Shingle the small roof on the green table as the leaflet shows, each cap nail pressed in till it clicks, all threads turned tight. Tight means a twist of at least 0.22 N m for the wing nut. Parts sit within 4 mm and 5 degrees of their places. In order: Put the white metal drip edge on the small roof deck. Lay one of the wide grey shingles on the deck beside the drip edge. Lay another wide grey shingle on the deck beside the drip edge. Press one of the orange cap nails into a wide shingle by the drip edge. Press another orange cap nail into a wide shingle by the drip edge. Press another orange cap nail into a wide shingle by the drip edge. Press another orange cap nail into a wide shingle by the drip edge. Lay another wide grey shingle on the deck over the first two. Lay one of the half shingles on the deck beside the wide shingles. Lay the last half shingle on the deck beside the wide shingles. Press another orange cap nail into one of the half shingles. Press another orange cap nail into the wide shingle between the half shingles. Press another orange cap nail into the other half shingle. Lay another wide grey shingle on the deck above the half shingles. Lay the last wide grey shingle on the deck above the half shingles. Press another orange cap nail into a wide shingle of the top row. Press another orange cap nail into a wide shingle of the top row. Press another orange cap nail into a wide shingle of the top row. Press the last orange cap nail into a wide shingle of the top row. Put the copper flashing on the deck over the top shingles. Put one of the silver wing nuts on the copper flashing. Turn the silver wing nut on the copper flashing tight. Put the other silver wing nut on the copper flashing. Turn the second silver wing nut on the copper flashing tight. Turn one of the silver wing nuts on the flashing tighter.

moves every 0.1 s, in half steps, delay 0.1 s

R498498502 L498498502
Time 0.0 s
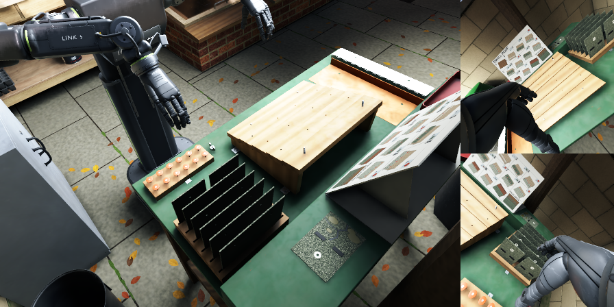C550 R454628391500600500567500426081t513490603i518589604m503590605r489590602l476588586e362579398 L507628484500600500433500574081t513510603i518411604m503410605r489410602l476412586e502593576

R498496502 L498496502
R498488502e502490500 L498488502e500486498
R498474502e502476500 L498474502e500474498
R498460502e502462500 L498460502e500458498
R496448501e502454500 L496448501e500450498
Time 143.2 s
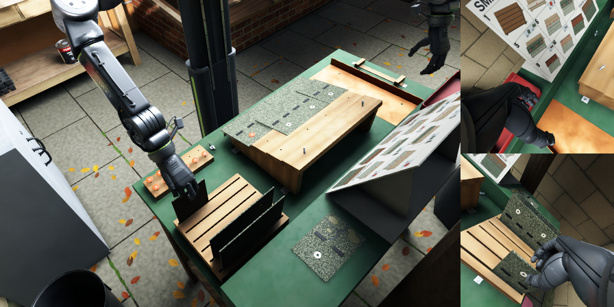C550 R459664357497600504566505425017t512524605i520553606m506554605r492534555l482533550e408572417 L634649457478594526468468589060t512497605i518425605m503424605r490424602l477424591e597597529

Rt500506500i500494500m500495500
Rt500506500i500494500m500495500
Rt500505500i500494500m500495500
Rt500506500i500494500m500494500
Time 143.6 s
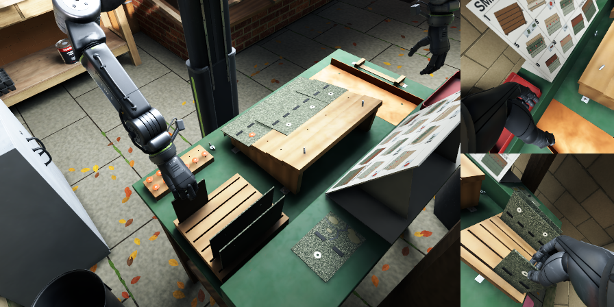C550 R459665357496600504566506425003t513531605i520546606m506547606r492534555l482533550e409572417 L634649457478594526468468589060t512497605i518425605m503424605r490424602l477424591e597597530

Rt500506500i500495500m500494500
Rt501513495i498493497m499495497r500500499l500500499
R499490504t503526486i496487493m499490492r500500497l500500498
R500480502t506535477i495483490m498485489
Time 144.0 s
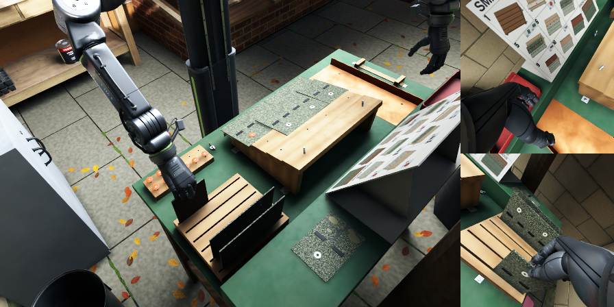C550 R459665357496600504566506425000t512534605i521544606m506544605r492534554l482533549e408572417 L634649457478594526468468589060t512497605i518425605m503424605r490424602l477424591e597597529

R502460500t505533479l501500498
R503442503t505533480i494482491r500500498l501500498
R508422510498500500500r500500498
R516408518497500497500r500500498l500500498
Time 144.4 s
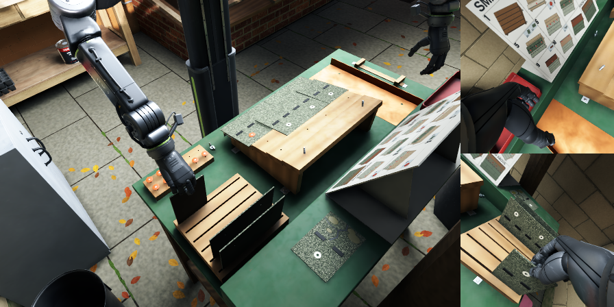C550 R460655357496600504565505425000t512535604i520544605m506544604r492534551l483533547e405569419 L634649457478594526468468589060t512497605i518425605m503424605r490424602l477424591e597597530

R526396528497500497500
R537390537495500497500m498484491r500500498l500500498
R547394547
R555408555497500497500
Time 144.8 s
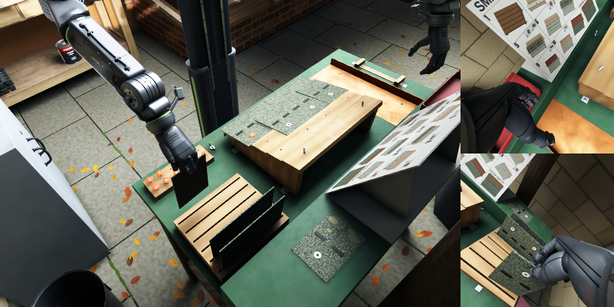C550 R465639362498600501565502424000t512535604i520543605m506545605r492534550l482533545e398565425 L634649457478594526468468589060t512497605i518425605m503424605r490424602l477424591e597597529

R566436570r500501498l500501499
R576460581
R584482593504500501500
R589492596
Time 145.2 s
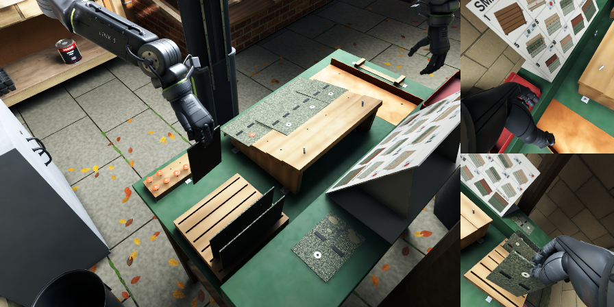C550 R479630376498600501565502424000t512535604i520543605m506545605r492535548l482534544e398564425 L634649457478594526468468589060t512497605i518425605m503424605r490424602l477424591e597597529

R591496598505500503500t507533480r500501499l500501499
R592498601
R592496601503500503500e560510450
R590498600503500503500
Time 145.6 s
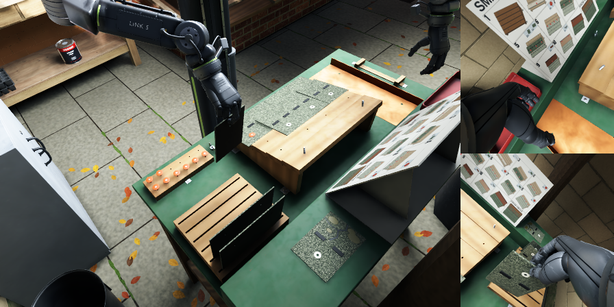C550 R492630391497600503565504424000t512535604i520543605m506545605r492535547l482535543e405566419 L634649457478594526468468589060t512497605i518425605m503424605r490424602l477424591e597597529

R585500595505498503500
R578508589509498506500
R561518577516500512500
R541530563521500517500
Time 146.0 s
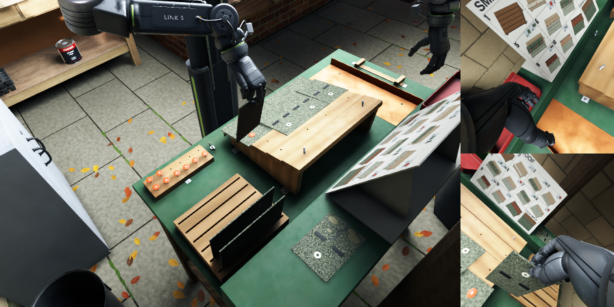C550 R507632407492599509565512425000t512535604i520543605m506545605r492536547l482535543e419569411 L634649457478594526468468589060t512497605i518425605m503424605r490424602l477424591e597597529

R522544548527500525500
R510554537531500527500e566512478
R503558531535500528500
R502558529535500528500
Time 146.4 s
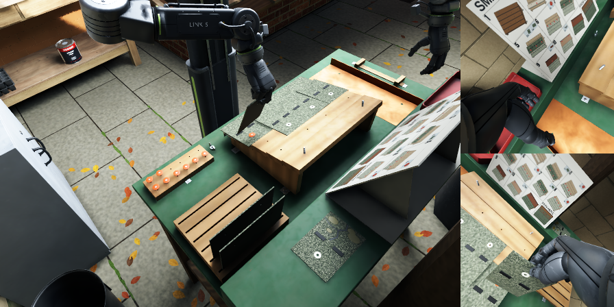C550 R508641414476594526561535429000t512535604i520543605m506545605r492536547l482535543e430571407 L634649457478594526468468589060t512497605i518425605m503424605r490424602l477424591e597597530

R500558527529500525500
R501556523522500519500
R498548516514500511500
R498536508507500506500
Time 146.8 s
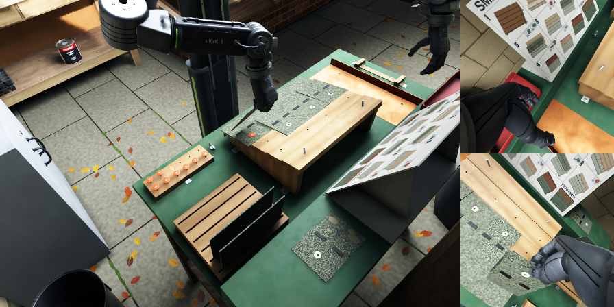C550 R508650418466586538556551435000t512535604i520543605m506545605r492536547l482535543e438575405 L634649457478594526468468589060t512497605i518425605m503424605r490424602l477424591e597597530

R497520503
hold
R500500502500500500500
hold
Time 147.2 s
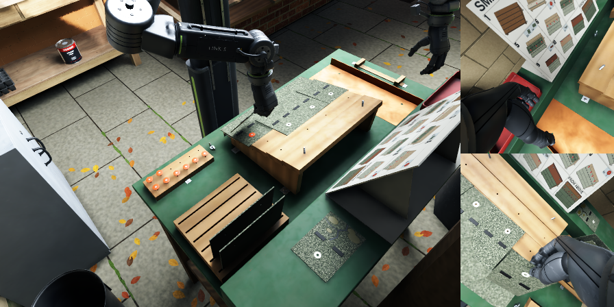C550 R508652418466586539556552435000t512535604i520543605m506545605r492536547l482535543e438576405 L634649457478594526468468589060t512497605i518425605m503424605r490424602l477424591e597597530

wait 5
R500500502
Rt508533480i494482490m498483489r499501500
hold
hold
R500500500498502500500
R500502498496504499500
R503506495492508500500
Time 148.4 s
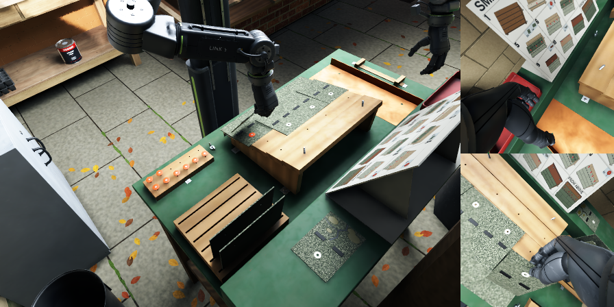C550 R508652418466586538555551434000t512535604i521543605m505545605r491536547l482535543e439577405 L634649457478594526468468589060t512497605i518425605m503424605r490424602l477424591e597597530

R506510493490512500500
R506510493490512500500
R505508495492510500500
hold
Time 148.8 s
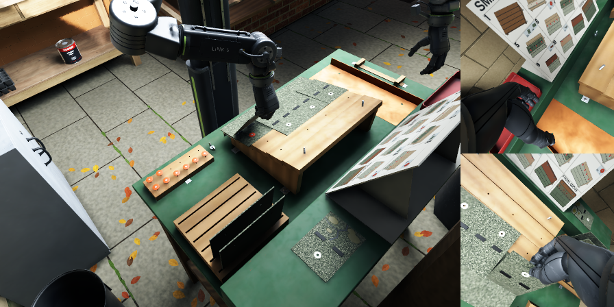C550 R510654416469588536551547428000t512535604i521543605m505545605r491536547l482535543e440578405 L634649457478594526468468589060t512497605i518425605m503424605r490424602l477424591e597597530

R500502500
hold
hold
hold
R503502497498500498500t507527487i495485493m499487493
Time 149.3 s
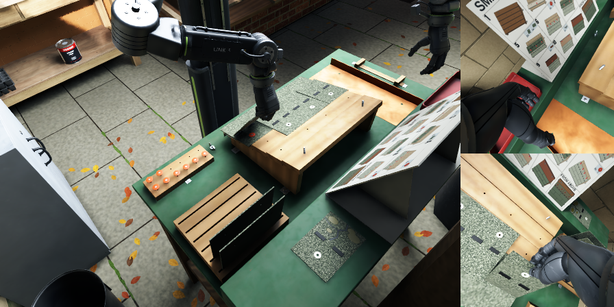C550 R510655416469588535550547427000t512535604i521543605m505545605r491536547l482535543e441578405 L634649457478594526468468589060t512497605i518425605m503424605r490424602l477424591e597597530

R506508491t506521491i496488495m499490495
R514518483t506517493i497490496m500492496
R520526476t506514494i497491496m501493496
R525534471t505512496i496493497m499494497e537512498
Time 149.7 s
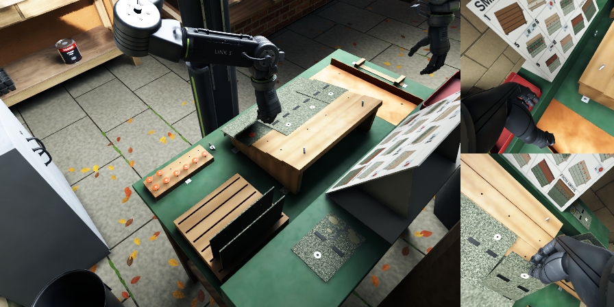C550 R512657413470589535550546427000t513534604i522543605m506545605r491536547l482535543e443579405 L634649457478594526468468589060t512497605i518425605m503424605r490424602l477424591e597597530

R527542469t505510497i496493497
R527548469t504509497i498494497m499495497
R525550471t504508497
R522550476i499494498
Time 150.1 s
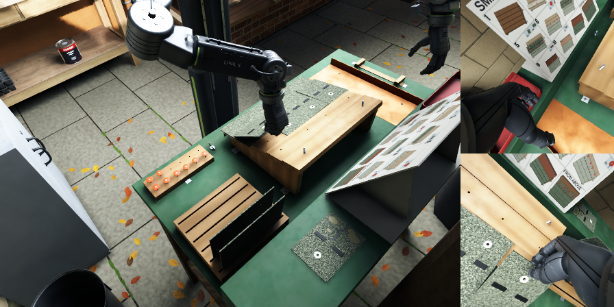C550 R517665408469588535550547427000t513534604i521544606m506546606r491536547l482535543e449582406 L634649457478594526468468589060t512497605i518425605m503424605r490424602l477424591e598597530

R517548479t504507498
R511538486t503506498m499495497r500500501l500500501
R506528491t502505499i498494498m499496498
R503514497t501502499i499497499m500498499r500499500l501500500
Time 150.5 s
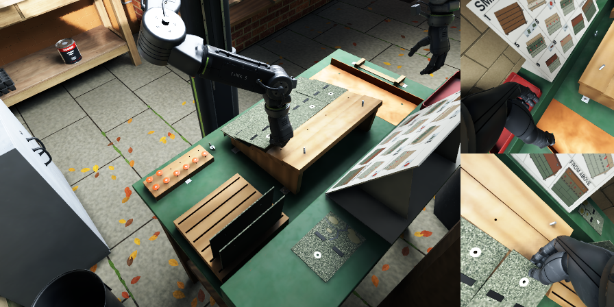C550 R519673405469588535550546427002t512533604i521547607m505547606r491536548l481535544e453586407 L634649457478594526468468589060t512497605i518425605m503424605r490424602l477424591e598597530

Rt501500500i500499500m501500500r500500499l500500499
Rt500499500i500500499m500501500
Rt500498500i500501499m500502499
Rt500498500i499502499m500502499
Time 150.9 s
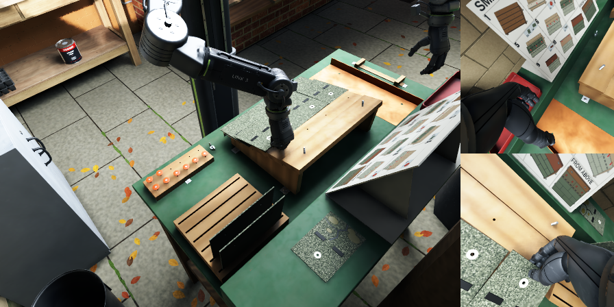C550 R520673405470589535550546427005t512531604i522548606m506550606r491536547l481535543e454587407 L634649457478594526468468589060t512497605i518425605m503424605r490424602l477424591e598597530

Rt501497500i499503499m500503499
Rt501496500
Ri500501500
R498500502497496495500t500499500
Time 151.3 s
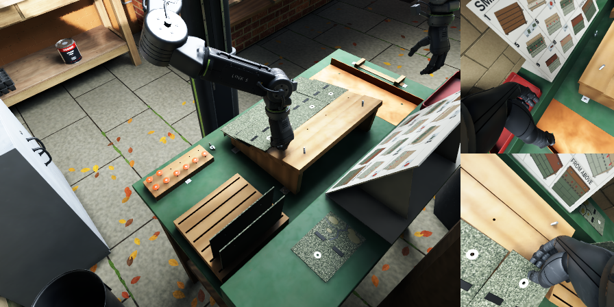C550 R520673405470589535551546427010t513528604i521551606m506551605r491536547l481535543e454587407 L634649457478594526468468589060t512497605i518425605m503424605r490424602l477424591e598597530

R498500502494490490500t500501500m500503500
R498500500491486484500t500502500m500503501
R501498496492486482500
R504496493493490486500
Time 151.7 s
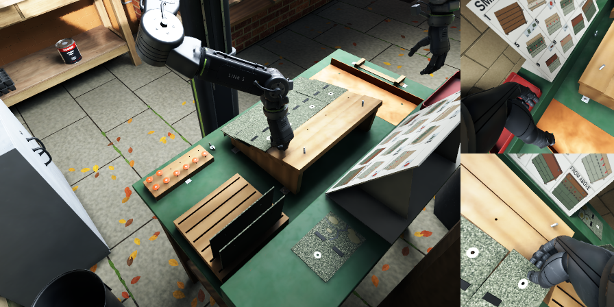C550 R520673404474592529558539429009t513529604i521550606m506552605r491536547l481535543e450587407 L634649457478594526468468589060t512497605i518425605m503424605r490424602l477424591e598597530

R508496490
R503498497
R497502505
R489504514
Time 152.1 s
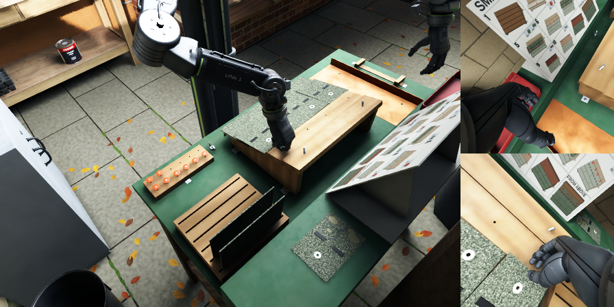C550 R521673403477593527561536429009t513529604i521550606m506552606r491536547l481535543e449587407 L634649457478594526468468589060t512497605i518425605m503424605r490424602l477424591e598597530

R483506519
R483506519m500501501
R486506515e498498500
R489504514
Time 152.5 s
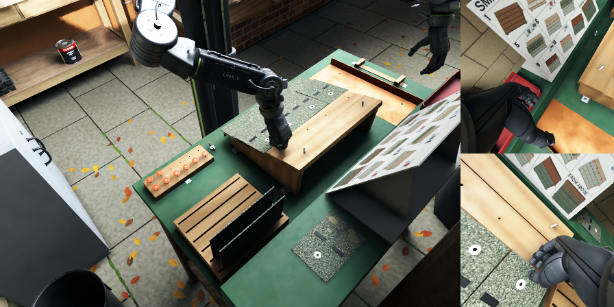C550 R519674406477594527561535429009t513529604i521550606m506552606r491536547l481535543e448587407 L634649457478594526468468589060t512497605i518425605m503424605r490424602l477424591e598597530

R492502510m501501501
R492500508
R494490507
R494468507
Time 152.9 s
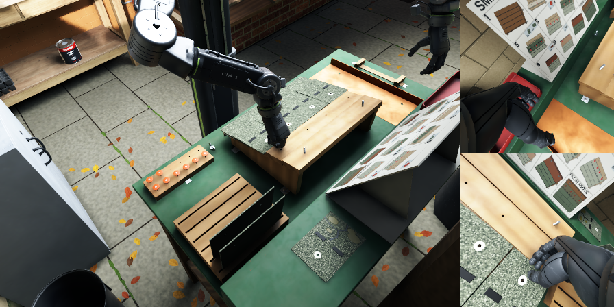C550 R518674407477593527561536429009t513529604i521550606m506552606r491536547l481535543e447586407 L634649457478594526468468589060t512497605i518425605m503424605r490424602l477424591e597597530

R494444507i500501500r500500501l501500501
R492436508m499499499r500498503l501498502
R492440508t500499500i499500500m499498499r500498505l501497503
R492460506r500499503l500499504
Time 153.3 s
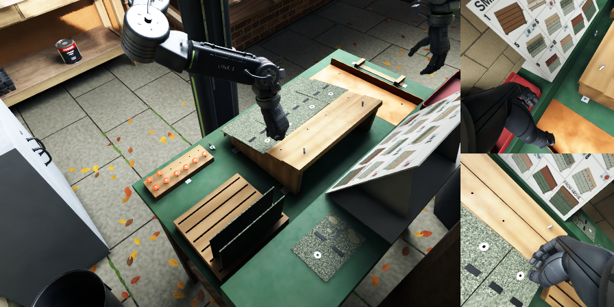C550 R517664408477594527561535429009t513529604i521551606m506551606r491534550l482533545e443582406 L634649457478594526468468589060t512497605i518425605m503424605r490424602l477424591e598597530

Rr500500502l500500503
Rr500500502l501500502
Rl501499502
Rr500500502
Rr500500502
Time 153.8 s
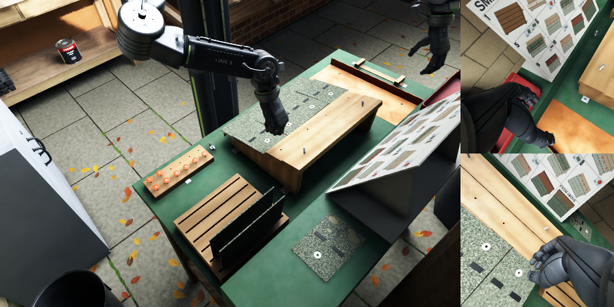C550 R516662408477593527561536429009t513528604i520550606m506550606r491534554l482532549e442581406 L634649457478594526468468589060t512497605i518425605m503424605r490424602l477424591e598597530

Rt500499500i500502500m500499499
Rt499491502i499511502m499494495
Rt499477502i499525502m499485479l500501501
Rt500467500i497532499m499487467r500500501
Rt501469497i494527496m501493465
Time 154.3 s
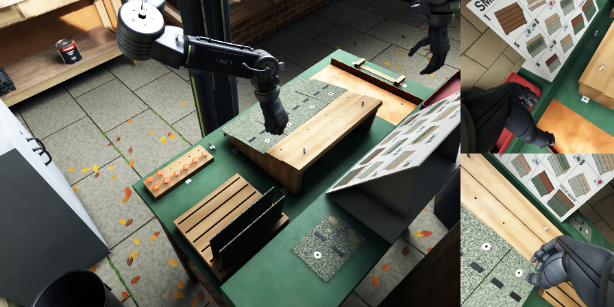C550 R516662408477593527561536429033t512509607i519573608m504536585r491534555l482533550e443581406 L634649457478594526468468589060t512497605i518425605m503424605r490424602l477424591e598597530

Ri495516496m501500479
Ri496507498m501500491
Rt500497499m500501496
hold
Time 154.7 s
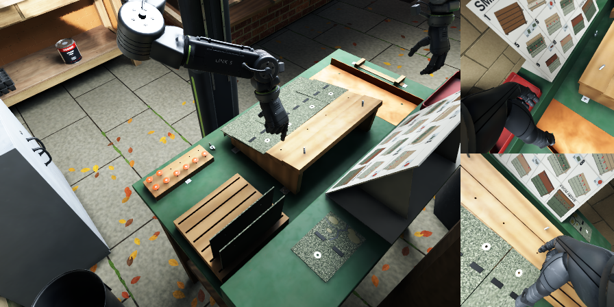C550 R516662408477593527561536429060t513490603i513589604m505536564r491534555l482533550e443581406 L634649457478594526468468589060t512497605i518425605m503424605r490424602l477424591e598597530

R492500500t500509500i499495501
R476504499498504498500t500513496i499490498
R450510495495510497500t500515490i500485491
R418516492491516494500t500513488i500486487
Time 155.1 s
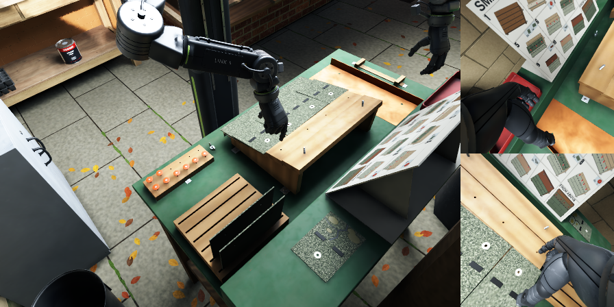C550 R514662408477594527560535428046t513500602i512580604m505537562r491534555l482533550e439581406 L634649457478594526468468589060t512497605i518425605m503424605r490424602l477424591e598597530

R390522488487520493500t500511490i500489489e411490521
R372526486485522493500t501511495i501490495
R366528484483524492500t501509498i501490499
R364530484483526494500t500504499i500500499
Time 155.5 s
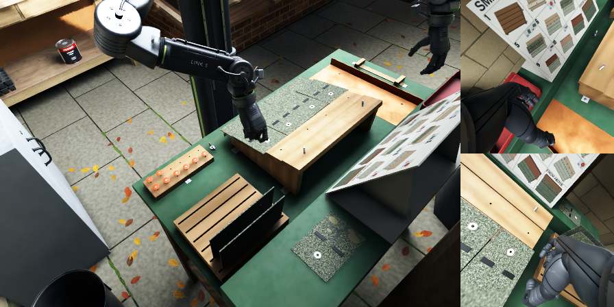C550 R497666405484596522553527420024t514514591i513565592m505537562r491534555l482533550e423579411 L634649457478594526468468589060t512497605i518425605m503424605r490424602l477424591e597597530

R364528484483526494500t500505499i500500499m500500498r500500498l500500498
R364528484483526492500t499500500i500498500m500500501r500499500l501500500
R366528486483524492500t500500501m500500501r500500501
R364530486483524492500t500498500i500500501r500500501l500500501
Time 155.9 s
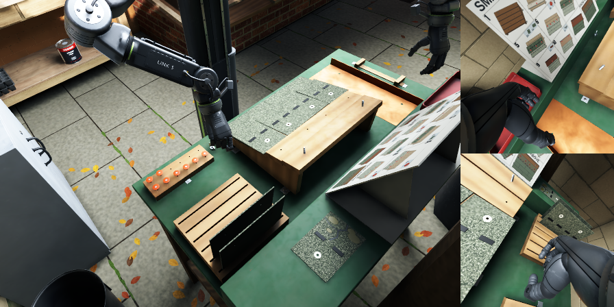C550 R474672402491599514541517410018t513519590i514562591m505537562r491534555l482533549e407576419 L634649457478594526468468589060t512497605i518425605m503424605r490424602l477424591e597597529

R364530486485524493500t501503499i501498499m500500499r500500499l500500499
R364530484485526493500t500501500i500499500m500499500r501500500l500500501
R366532484485524495500t500501500i500497499r501500500l501500500
R368536485487520495500t500502500i500496499m500500498r500501498l500500499
